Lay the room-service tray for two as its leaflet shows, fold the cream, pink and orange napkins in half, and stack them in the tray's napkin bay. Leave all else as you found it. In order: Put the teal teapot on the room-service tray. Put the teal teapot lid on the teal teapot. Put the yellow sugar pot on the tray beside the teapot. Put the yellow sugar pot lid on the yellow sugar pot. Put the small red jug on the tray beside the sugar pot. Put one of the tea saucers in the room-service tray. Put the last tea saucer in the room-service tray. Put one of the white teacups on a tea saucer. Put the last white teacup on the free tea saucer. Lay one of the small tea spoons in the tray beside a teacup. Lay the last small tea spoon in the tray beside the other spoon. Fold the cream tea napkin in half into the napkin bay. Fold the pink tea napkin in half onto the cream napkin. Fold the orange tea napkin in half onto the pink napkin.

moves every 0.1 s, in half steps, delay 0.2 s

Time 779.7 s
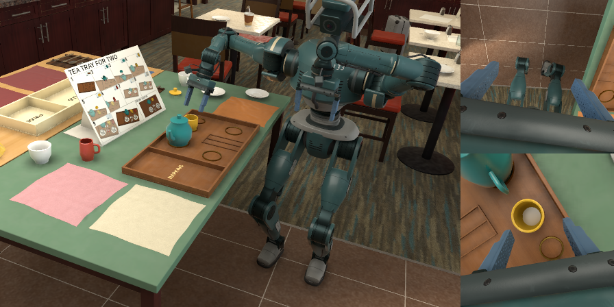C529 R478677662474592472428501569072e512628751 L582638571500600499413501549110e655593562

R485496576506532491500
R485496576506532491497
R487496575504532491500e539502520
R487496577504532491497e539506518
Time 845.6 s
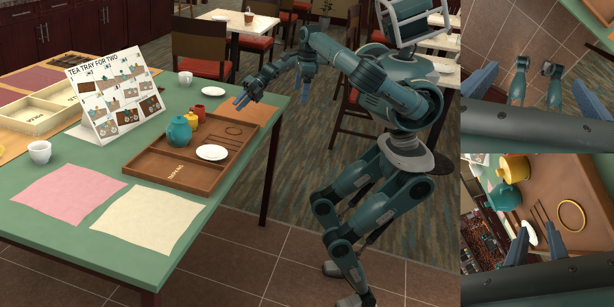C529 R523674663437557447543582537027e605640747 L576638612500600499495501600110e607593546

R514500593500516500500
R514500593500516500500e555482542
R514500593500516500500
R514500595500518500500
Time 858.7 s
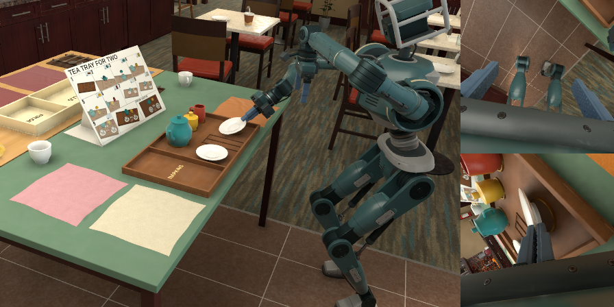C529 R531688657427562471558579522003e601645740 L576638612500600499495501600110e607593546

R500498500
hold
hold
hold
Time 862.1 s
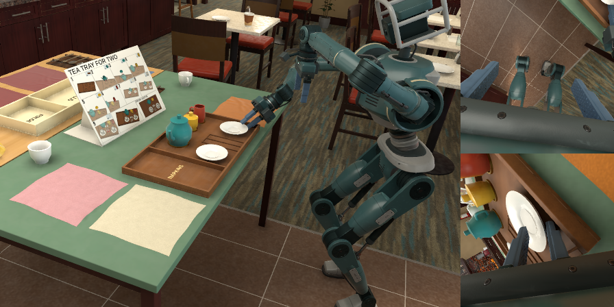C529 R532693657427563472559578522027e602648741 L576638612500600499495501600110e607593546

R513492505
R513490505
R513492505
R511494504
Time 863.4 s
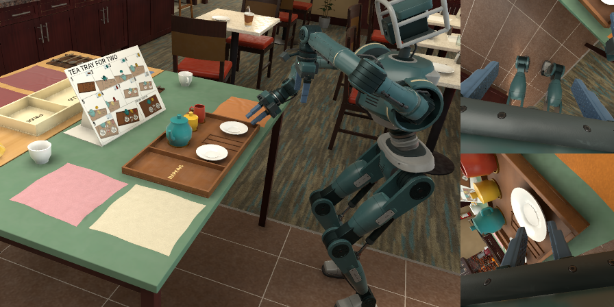C529 R539685659428563472559578522036e605643746 L576638612500600499495501600110e607593546

R518464514504506478500
R516474513507508473509e485460491
R514478513508510471500
R512478513506510469508
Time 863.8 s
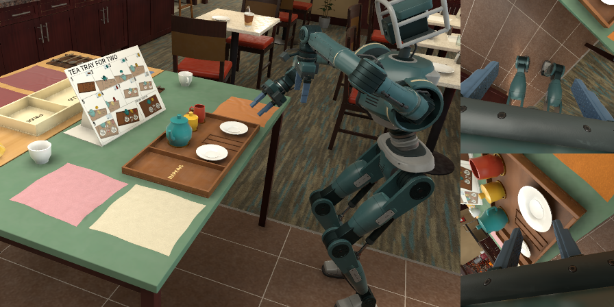C529 R543676663435572476568570522051e604636746 L576638612500600499495501600110e607593546

R512478513506510469500
R513478515506508471509
R513476515506508471500
R513476515508510469508
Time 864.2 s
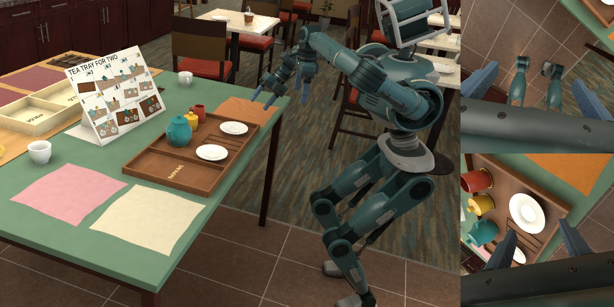C529 R546672665449584484582553520063e601631744 L576638612500600499495501600110e607593546

R514476513508510469500
R514476513506510471508
R514474513506508471500
R513474515508508471507
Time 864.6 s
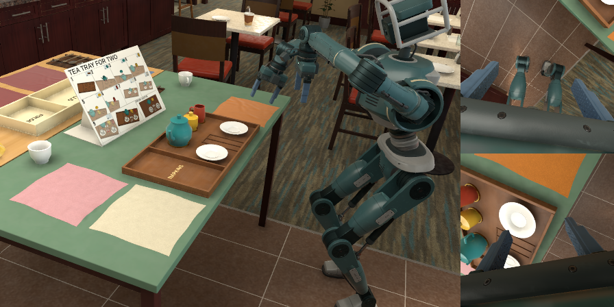C529 R549666669472596492594529516084e598625739 L576638612500600499495501600110e607593546

R514476513508508471500
R512478511505508475503
R509484508504506482500
R505490505502504488500
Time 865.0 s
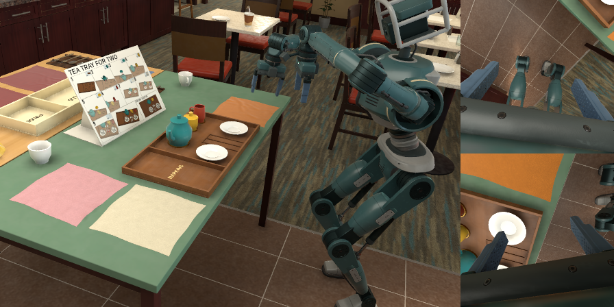C529 R551661672490600498599510511095e595622735 L576638612500600499495501600110e607593546

R504496503
hold
hold
hold
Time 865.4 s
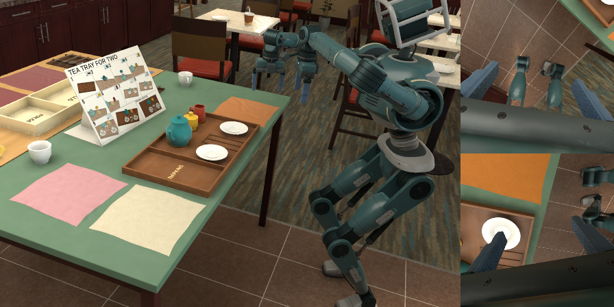C529 R553658673500600500600500508098e594621733 L576638612500600499495501600110e607593546

B502500502
R500500500 B507502507
B514504515
B522506524
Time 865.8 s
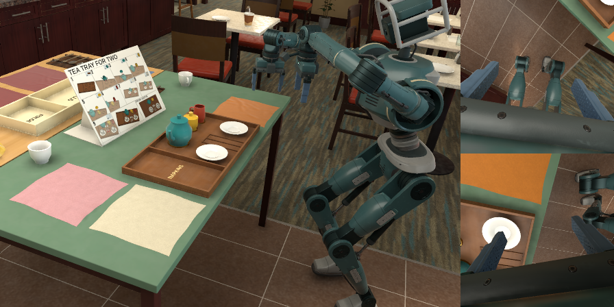C529 R552658672500600500600500509098e592621732 L575638611500600499494501600110e607593545

B529508532
B536510539
B542513545
B548515551
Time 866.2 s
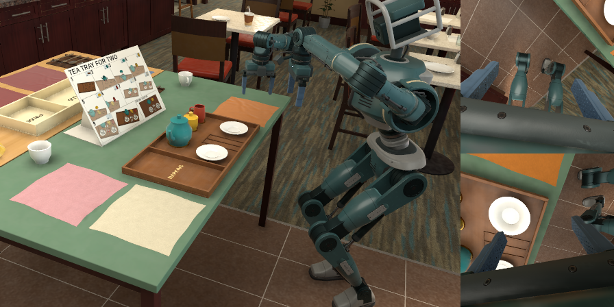C529 R540658659500600500599500516098e579621724 L568638600500600499486501599110e605593538

B553516557
B557517562
B560519566
B563520569
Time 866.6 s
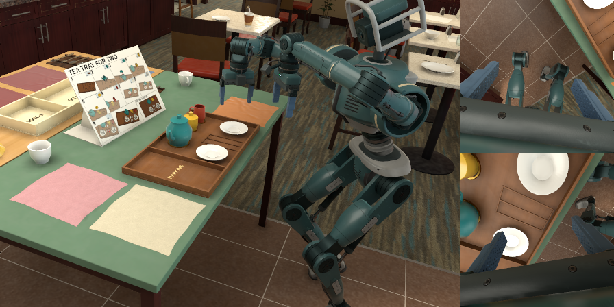C529 R514658623500600500594500535098e538621692 L552638571500600499468501595110e601593515

B565521571
B567522572
B567522573
B566522573
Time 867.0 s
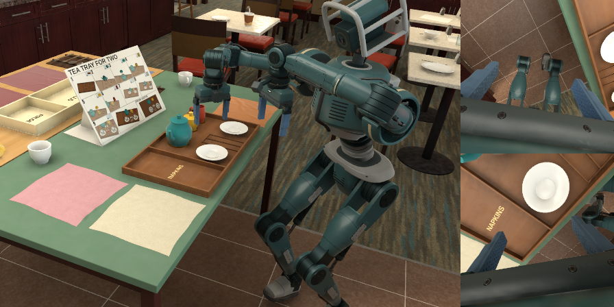C529 R494658576500600500584500554098e502621648 L542638533500600499448501586110e602593489

B565521571
B563520569
B561519566
B557518562
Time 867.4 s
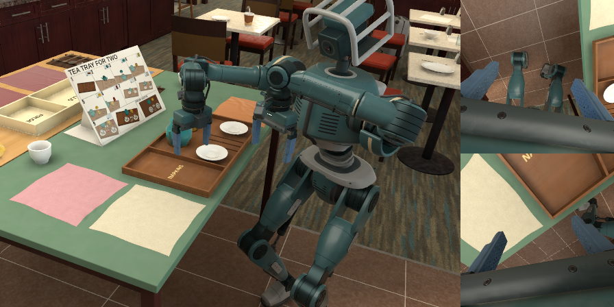C529 R484658526500600500570500571098e476621598 L541638495500600499431501572110e608593465

B552517557
B547515552
B542512546
R500500500500500500500 B536510539
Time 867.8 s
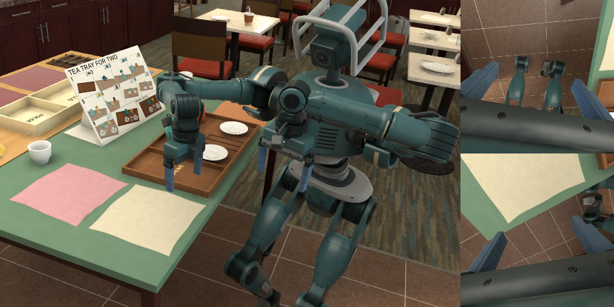C529 R484658488500600500558500581098e466621563 L545638467500600500420500560110e615593450

B529508532
B522506524
B515504516
B508502508
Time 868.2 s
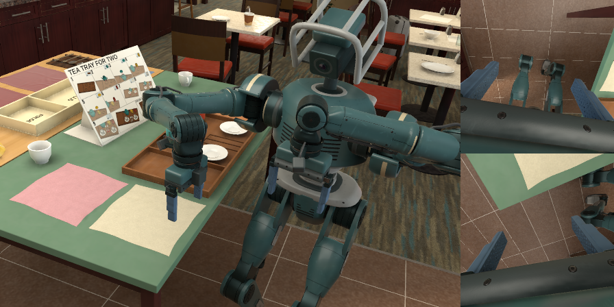C529 R488658462500600501548499587098e461621532 L551638447500600500414500551110e623593438

R500498502 B507500502
B515497499
B530494499
B544492500
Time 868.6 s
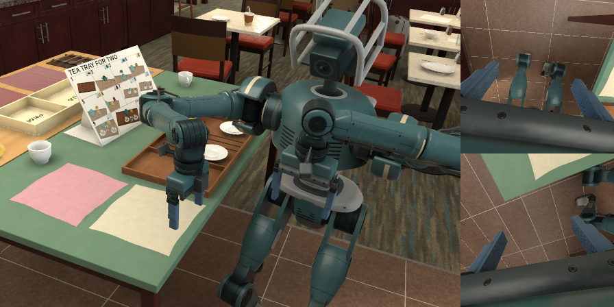C529 R487658456500600500547500588098e459621522 L551638443500600499413500549110e624593433

B553491500
B556491500
B553492500
B545493499
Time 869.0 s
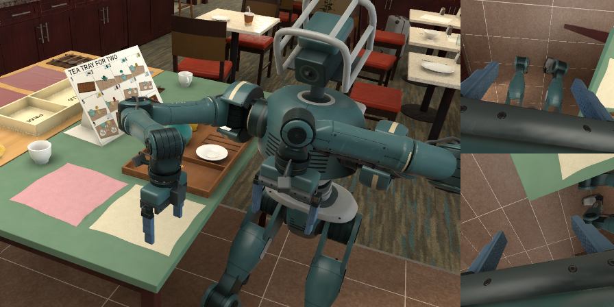C529 R475658441500600500547500588098e449621510 L538638428500600499413501549110e614593421

B533494499
B518496500
hold
hold
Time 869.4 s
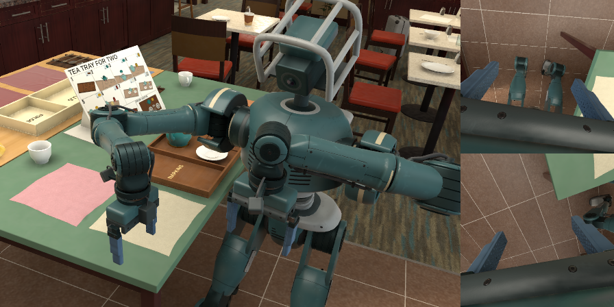C529 R462659426500600501547499588098e435621493 L526638413501600500413501549110e599593404

hold
hold
hold
hold
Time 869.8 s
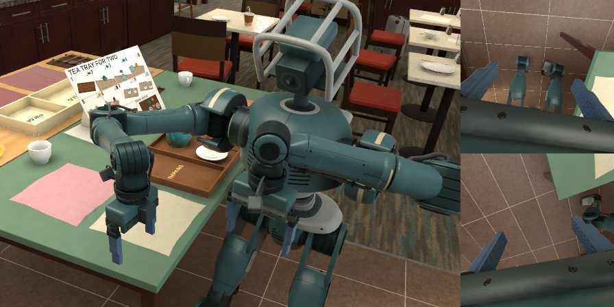C529 R463658427500600500547500588098e435621494 L527638414500600499413501549110e600593404

R492500511e493492515
R483500525e488480528
R469500545500502500500
R457502561502502502500
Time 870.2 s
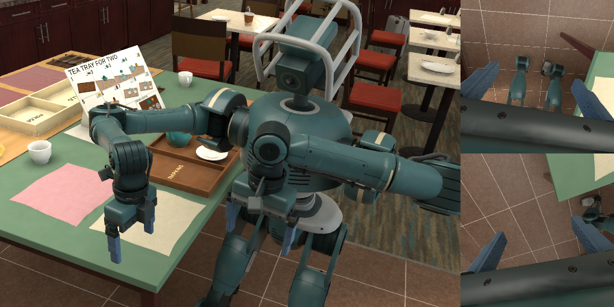C529 R462658428500600500547500588098e434620495 L527638413500600499413501549110e600593404

R449502571502502502500
R446502579502502502500
R443502582502502502500
R443502580502504502500
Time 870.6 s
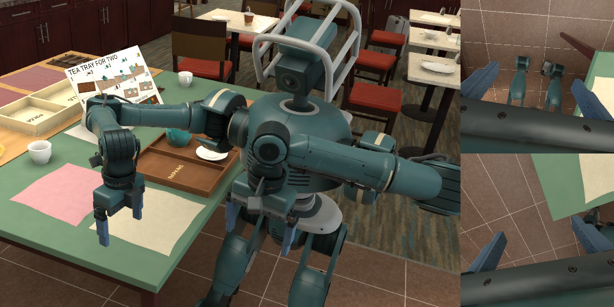C529 R452659442499600501548500588098e429619508 L527638413500600499413501549110e600593404

R443502580
R443502580502502500500
R443502580504502503500
R443502580
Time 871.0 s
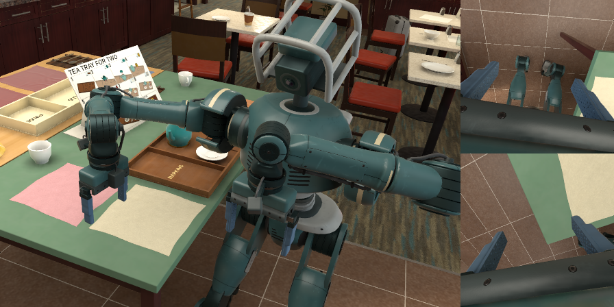C529 R438659462497600501550500587098e425622532 L527638413500600499413501549110e600593404

R443502580502502502500
R443502582502504502500
R443502580
R443502580502502502500
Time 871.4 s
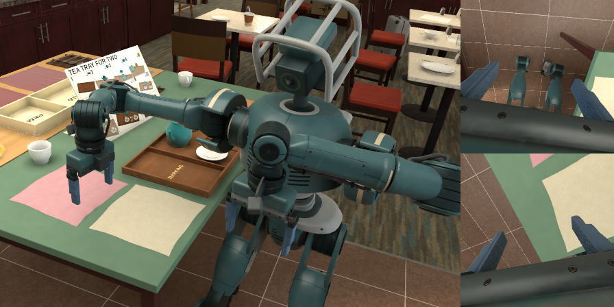C529 R426660478495600503551500586098e427624546 L527638413500600499413501549110e600593404

R443502580502504502500
R443502580
R443504580502502502500
R443506580504502503500
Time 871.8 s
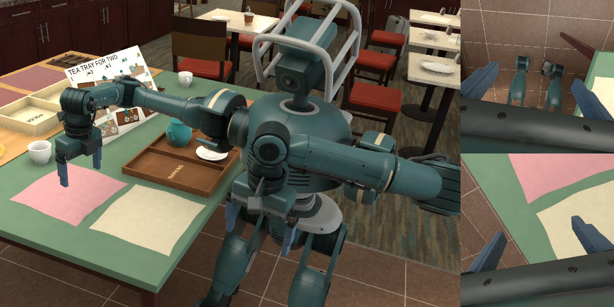C529 R414660495494600503553500585098e431626562 L527638413500600499413501549110e600593404

R443506580502504502500
R441508580502504502500
R441510580503502505500
R442510578503504505500
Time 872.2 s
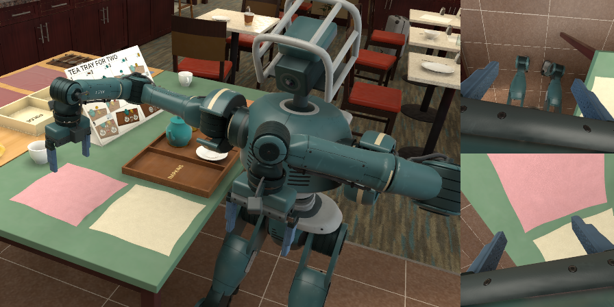C529 R401661513493600505555500583098e437627573 L527638413500600499413501549110e600593404

R444510578503504505500e518508522 Le500498500
R443512580503504505500
R441516580505504507500
R441518580505506507500
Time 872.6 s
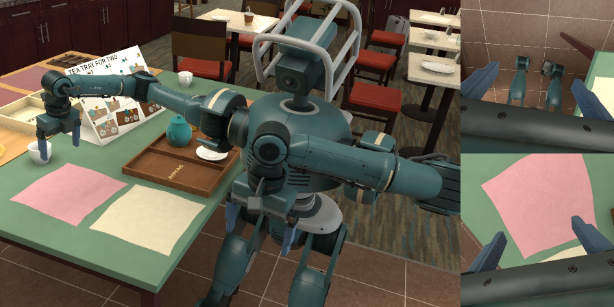C529 R386664533490599507557500582098e443628580 L527638413500600499413501549110e600593404

R442518578505506507500
R442518578505504507500
R442520578505504507500e496502499
R442520576505506507500e493502495
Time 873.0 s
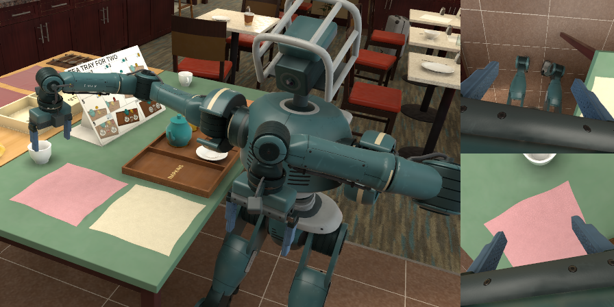C529 R375667548486598511560500580098e444628582 L527638413500600499413501549110e600593404

R446518569505504507500e490500490
R451516562505504505500e489500485
R464514546
R478508530502502502500
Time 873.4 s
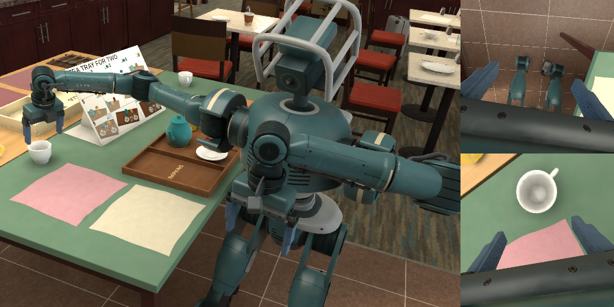C529 R362671564482597515563500578098e443628581 L527638413500600499413501549110e600593404

R489502514
R495500503
hold
hold
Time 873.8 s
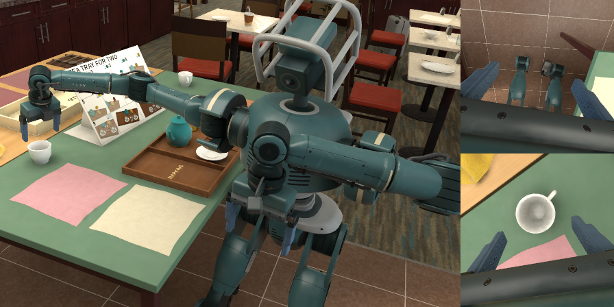C529 R358673570481597516564500577098e441628578 L527638413500600499413501549110e600593404

R498506502
R495514503
R493526507
R490536508
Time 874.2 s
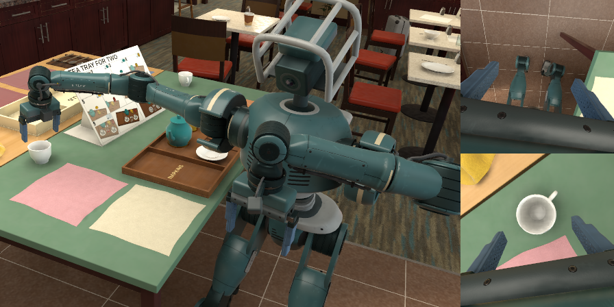C529 R358674571481597516564500577098e441628578 L527638413500600499413501549110e600593404

R488542510
R486546509
R488546510500500502500
R490546510
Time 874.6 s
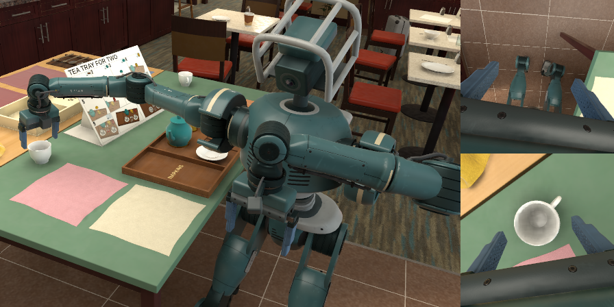C529 R355682572482597516564500577098e440628576 L527638413500600499413501549110e600593404

R490544508
R493540507
R495530505
R495518503
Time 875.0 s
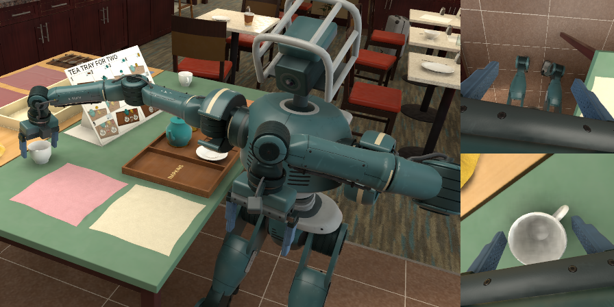C529 R353692574481597516564500577098e438628573 L527638413500600499413501549110e600593404

R498508502
hold
hold
R500500500500500500496
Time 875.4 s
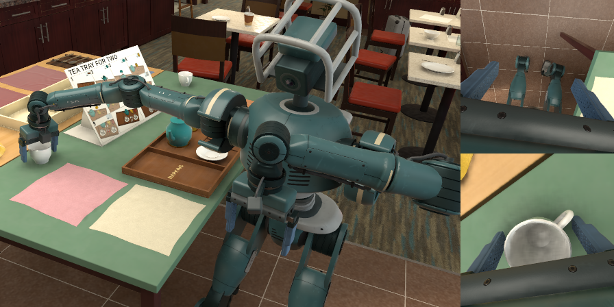C529 R352696575481597516564500577098e436629571 L527638413500600499413501549110e600593404

hold
R500500500500500500496
hold
R500500500500500500496
hold
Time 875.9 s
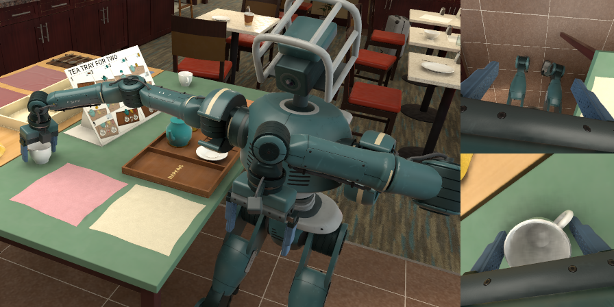C529 R352696575481597516564500577091e436629571 L527638413500600499413501549110e600593404

R500500500500500500496
hold
R500500500500500500496
hold
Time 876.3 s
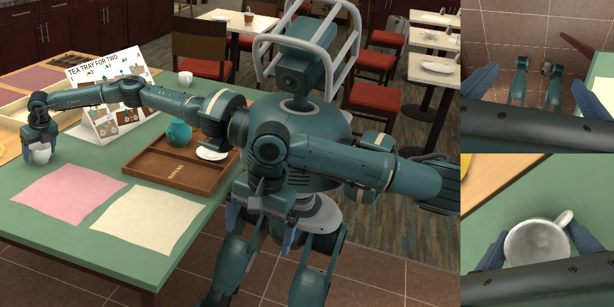C529 R352696575481597516564500577083e436629571 L527638413500600499413501549110e600593404

R500500500500500500496
hold
R500500500500500500496
hold
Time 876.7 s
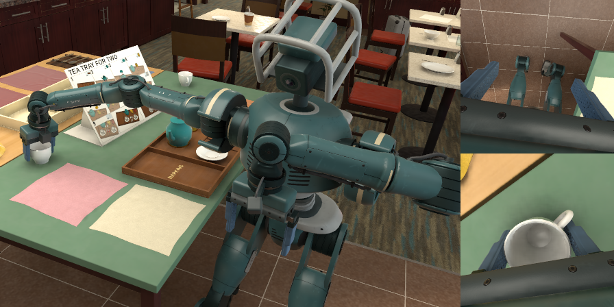C529 R352696575481597516564500577075e436629571 L527638413500600499413501549110e600593404

R500500500500500500496
hold
R500500500500500500496
hold
R500500500500500500505
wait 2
R502492498
R502482498
R503468496
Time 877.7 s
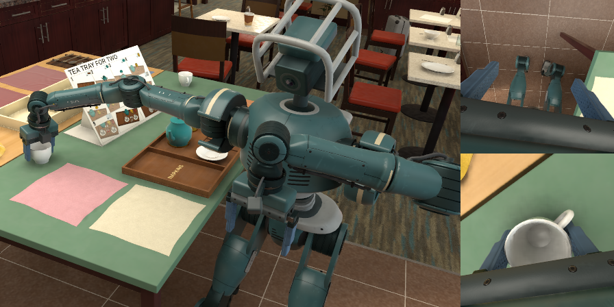C529 R352696575481597516564500577073e437629572 L527638413500600499413501549110e600593404

R505454495
R510440490
R516430483
R525436464500506498500e511504516 Le500498500
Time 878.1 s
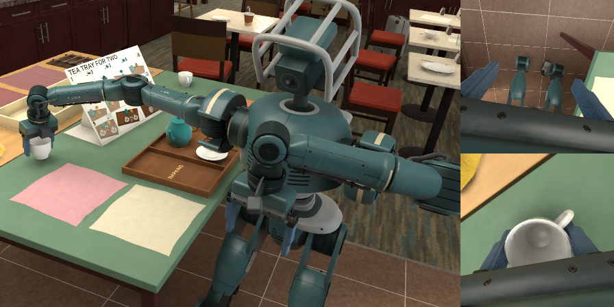C529 R353689574481597516564500577073e438628574 L527638413500600499413501549110e600593404

R533452445500512498500
R540470433500516500500
R545486425500518500500
R546494422500518498500
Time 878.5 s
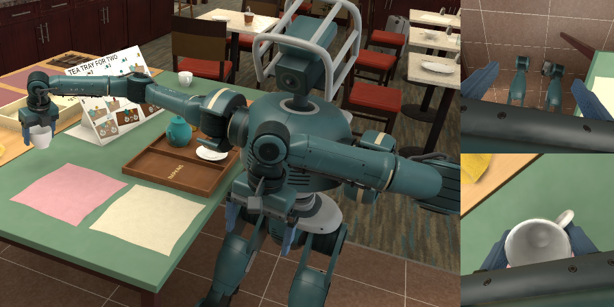C529 R359675565482597517568500573073e441628578 L527638413500600499413501549110e600593404

R546498422500518498500
R546500422500518500500
R546498422498518500500
R544496423498518498500
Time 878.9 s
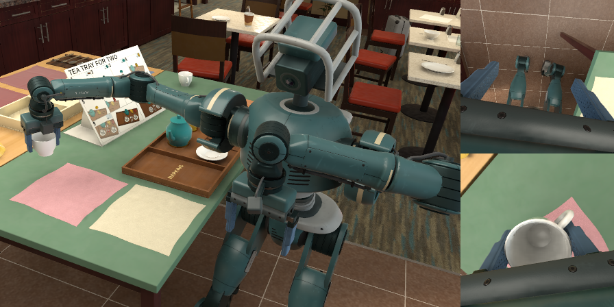C529 R370674548484597520578500563073e441627578 L527638413500600499413501549110e600593404

R544498423500518498500
R546498423500518500500
R546496422500518500500
R546496422500518500500
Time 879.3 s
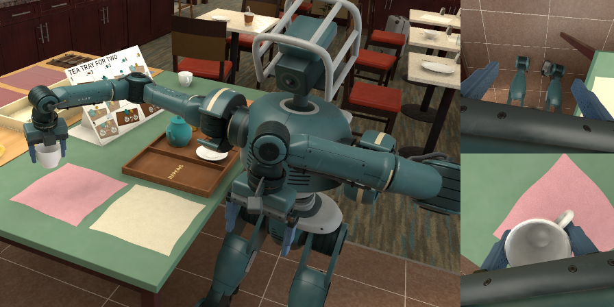C529 R380673531487597522586500552073e437627573 L527638413500600499413501549110e600593404

R546498422500518498500
R544498423500518498500
R544496423500518500500
R546496423500518500500
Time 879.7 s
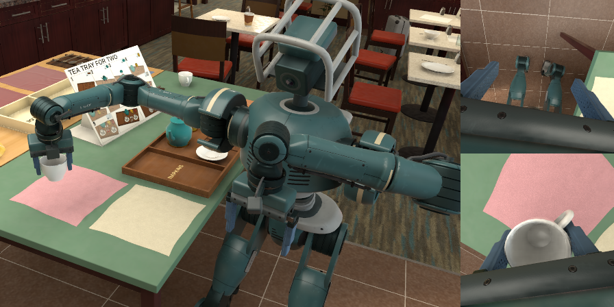C529 R389673516490597523591500541073e434627567 L527638413500600499413501549110e600593404

R546496423500518500500e480494447 Le500500500
R546498423500518500500
R544496421498518500500
R544498423498518500500
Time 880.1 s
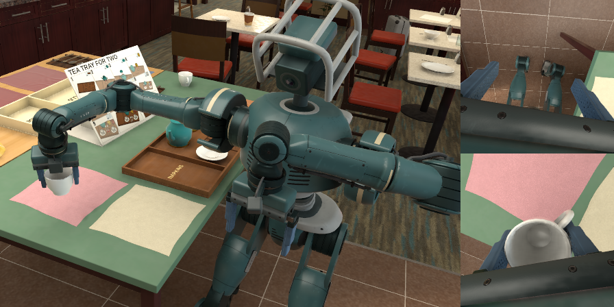C529 R399672499493597525596500528073e429627555 L527638413500600499413501549110e600593404

R546496423500518500500
R546496423500518500500
R546496422500518500500
R546498422500518500500
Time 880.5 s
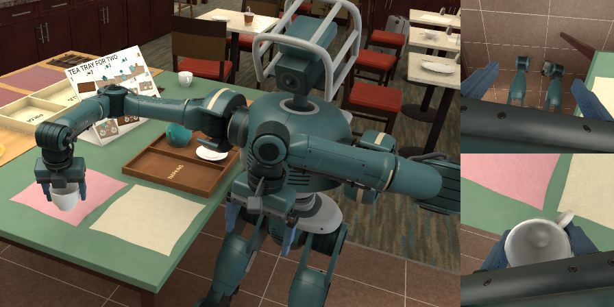C529 R409672482497597525599500514073e426626542 L527638413500600499413501549110e600593404

R544498423500518500500e502482427
R544496423500518500500e506472430
R546494422498518502500e510472431
R546498422498518500500e514478429
